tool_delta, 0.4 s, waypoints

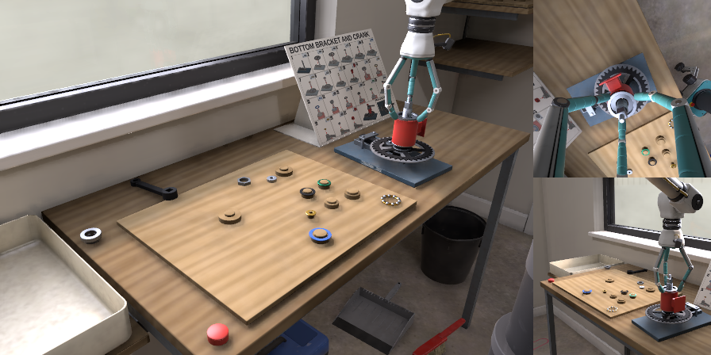R 356 391 1103, 0 100 0, -28 0 -96, 53, tips 0 -32 199, 29 16 199, -29 17 199. Base. Camera 532, 0 46 89, 100 0 0

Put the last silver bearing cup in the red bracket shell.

R500500500500500500507t500496500i503502500m497502500 B500500500
